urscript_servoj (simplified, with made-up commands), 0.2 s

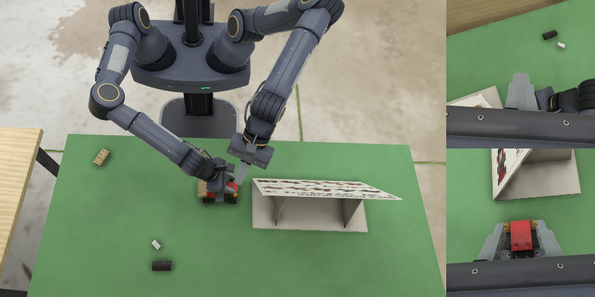R joints 2 86 48 66 127 -42 -43, 545 168 96, 0 57 -82, 100 -1 0, 43. L joints 24 33 42 86 136 -42 3, 624 176 353, 53 -25 -81, -42 -91 0, 0. Torso joints 573. Base. Camera 949 111 1214, -44 2 -90, -2 100 3
right: servoj([0.0277, 1.5033, 0.8304, 1.1534, 2.2157, -0.7355, -0.7528])
right: rq_move(156)
left: servoj([0.4158, 0.5837, 0.7300, 1.5064, 2.3698, -0.7246, 0.0603])
left: rq_move(255)
set_torso([0.573])
set_base([0.000, 0.000, 0.0000])

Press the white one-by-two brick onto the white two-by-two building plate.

right: servoj([0.0310, 1.3884, 0.8347, 1.2163, 2.2260, -0.7426, -0.6276])
set_base([0.000, 0.000, 0.0001])
